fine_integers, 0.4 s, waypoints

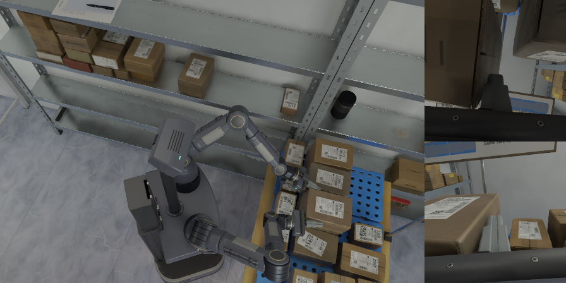R 587 -297 1060, 93 -36 3, -36 -93 1, 0. L 651 -138 1065, 72 -61 -34, 63 78 -6, 0. Base. Camera -38 -543 2583, 16 46 -87, 96 -29 2
58700,-29676,105977,19797,-3643,20424,0,65099,-13826,106496,6125,18523,-5098,0,0,0,0

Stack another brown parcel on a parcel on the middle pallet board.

59864,-28294,101379,19774,-3256,20745,33,64555,-15735,101807,6552,18371,-5630,0,-10,-3,-1
